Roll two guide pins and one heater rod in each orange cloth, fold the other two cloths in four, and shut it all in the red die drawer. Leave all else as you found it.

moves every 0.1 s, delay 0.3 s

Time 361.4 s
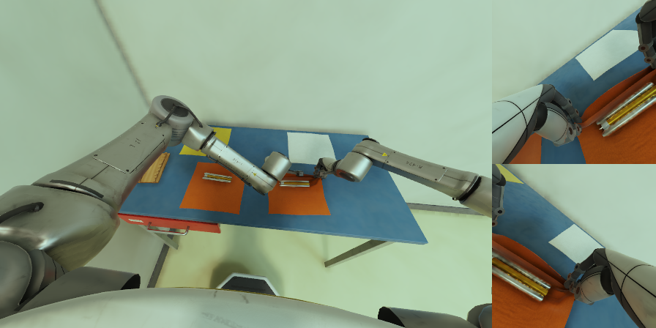C550 R584655358500600500505500600000t520559629i529559636m505553633r489552631e642575274 L531655359500600498495498400000t518453632i525439635m507441634r489443631e449565339 E506550

R500500491t502523485 L499500490t501489495e502499500
R500500491t502523485 L499501490t501489495
R499500491t502523485 L499501490t501489495
R499501491t502523485 L498501490t501488495
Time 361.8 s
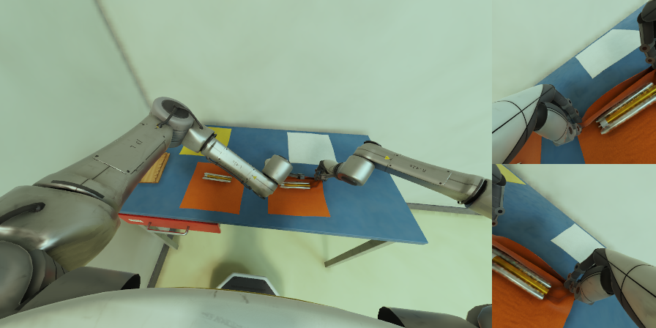C550 R584655355499600500505500600000t520559629i529559636m505552633r489552631e644575272 L531655355500600498496498400000t518453633i525439635m507440634r489443631e449566338 E506550

R499501491t502523485 L498501490t501488495
R499501491t502523485 L498501490t501488495
R499501491t502523485 L499501491t501488495
R499501492t502523485 L499502491t501488495
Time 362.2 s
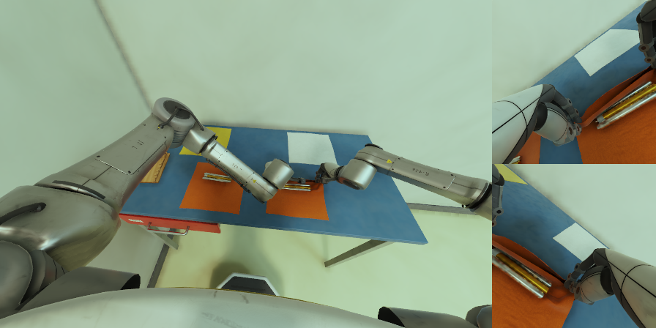C550 R584656352499600500505500600000t520559629i529559636m505552633r489552631e644575270 L531656352500600498496498400000t518453632i525439635m507440634r489443631e450567338 E506550

R500501492t502523485 L499502491t501488495
R499501492t502523485 L499502491t501488495
R499502491t502523485 L498502491t501488495
R499502492t502523485 L498502491t501488495e502502499
